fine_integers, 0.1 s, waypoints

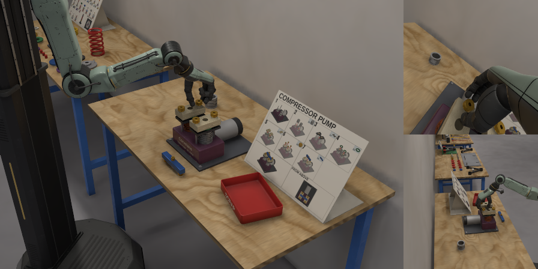R 484 274 190, -1 0 -100, 62 79 -1, 34, tips 19 30 149, 31 82 150, 9 83 150, -14 48 78. Base. Camera 1029 -1315 1103, -27 80 -54, 95 31 -1
48381,27432,18993,-10232,-29599,89,3402,1857,2969,14850,3127,8223,15008,851,8338,14959,-1363,4796,7767,0,0,0

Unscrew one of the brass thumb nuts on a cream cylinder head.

48455,27471,19121,-12574,-28757,-11,3412,1793,2985,14886,3126,8231,15006,842,8396,14965,-1362,4832,7833,-52,0,0
